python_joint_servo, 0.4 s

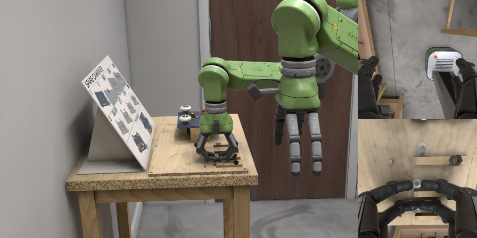R joints -19 5 33 61 138 121 -21, 507 -47 826, 0 0 -100, -100 2 0, 10, tips 18 -13 130, 18 13 130, -18 8 128, -18 -7 128. L joints 29 -37 94 61 72 -161 133, 385 364 1009, 0 0 -100, 0 -100 0, 126, tips 18 74 147, 18 -74 147, -18 -74 147, -18 74 147. Torso joints 763. Base. Camera 584 1164 1336, 2 -95 -30, -100 -1 -5
right.servo_j([-0.340, 0.080, 0.574, 1.058, 2.412, 2.117, -0.365])
right.gripper.move(0.010)
right.move_thumb(0.018, -0.013, 0.130)
right.move_index(0.018, 0.013, 0.130)
right.move_middle(-0.018, 0.008, 0.128)
right.move_ring(-0.018, -0.007, 0.128)
left.servo_j([0.499, -0.648, 1.635, 1.062, 1.250, -2.813, 2.322])
left.gripper.move(0.126)
left.move_thumb(0.018, 0.074, 0.147)
left.move_index(0.018, -0.074, 0.147)
left.move_middle(-0.018, -0.074, 0.147)
left.move_ring(-0.018, 0.074, 0.147)
torso.move(0.763)
base.move(0.000, 0.000, 0.000)

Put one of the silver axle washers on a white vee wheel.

right.servo_j([-0.281, 0.043, 0.653, 1.077, 2.356, 2.214, -0.482])
right.gripper.move(0.000)
right.move_thumb(0.018, -0.010, 0.129)
right.move_index(0.018, 0.007, 0.128)
right.move_middle(-0.018, 0.007, 0.127)
right.move_ring(-0.018, -0.006, 0.127)
left.servo_j([0.500, -0.651, 1.637, 1.064, 1.251, -2.814, 2.322])
